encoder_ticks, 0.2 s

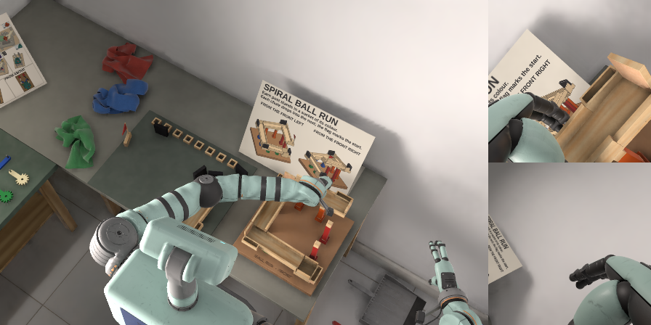R joints 1 67 35 101 126 -69 -13, 457 -463 1133, 50 29 -82, 71 41 58, 81, tips 13 -10 103, 18 89 104, 3 90 105. L joints 79 2 -61 53 57 -87 91, 592 -105 906, -1 0 -100, -100 2 1, 51, tips 13 -7 105, 18 -71 105, 3 -71 105. Torso joints 265. Base. Camera -203 -299 2501, 42 25 -87, 53 -85 1
2063,2815,2450,3199,3479,1265,1898,81,13,-10,103,18,89,104,3,90,105,2949,2075,1354,2649,2696,1062,3084,51,13,-7,105,18,-71,105,3,-71,105,265,0,0,2048

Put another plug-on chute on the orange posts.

2063,2815,2450,3199,3479,1265,1898,81,13,-10,103,18,89,104,3,89,105,2944,2071,1350,2643,2688,1072,3083,36,14,-23,103,17,-62,105,3,-65,104,265,0,0,2048
